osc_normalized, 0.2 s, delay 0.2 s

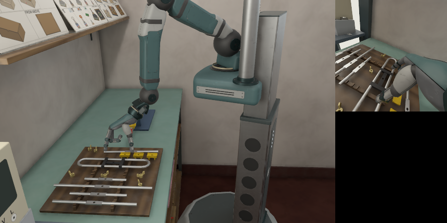R 352 408 84, -15 39 -91, 93 37 0, 61, tips 15 -5 125, 15 99 126, 6 44 74. Base. Camera -258 1147 623, 43 -82 -39, -89 -46 -3

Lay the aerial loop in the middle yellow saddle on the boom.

[0.021, 0.039, -0.041, 0.000, 0.000, 0.000, -0.27, 0.000, 0.000, 0.000, 0.000, 0.000, 0.000, 0.000, 0.000, 0.000, 0.000, 0.000, 0.000]
